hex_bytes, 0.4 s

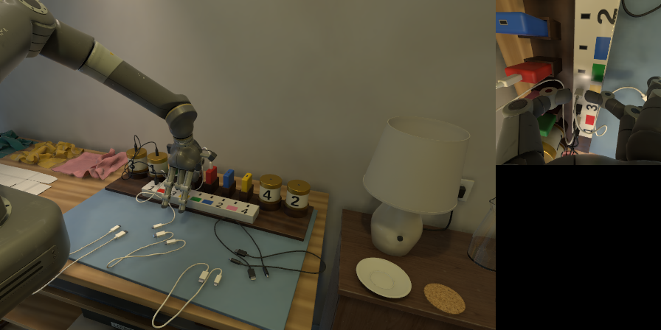R -172 533 904, 6 98 21, -34 22 -92, 20, tips 0 -23 158, 30 120 160, 0 21 160, -30 121 161. Base. Camera 627, 2 45 89, 100 -4 0

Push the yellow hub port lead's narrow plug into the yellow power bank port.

8A27C06E6800800800DA98008008008008147F58008008008008157E6800800800
